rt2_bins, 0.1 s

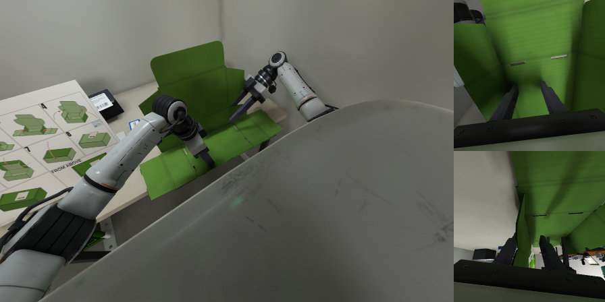R 502 -339 862, 11 77 -62, -96 25 14, 51. L 413 -160 818, -5 -23 -97, 99 -11 -3, 55. Base. Head -37 57. Camera 125 -41 1313, 44 -33 -84, -60 -80 0

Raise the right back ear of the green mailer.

0 131 126 123 126 118 138 222 128 128 128 128 128 128 143 128 128 128 128 128
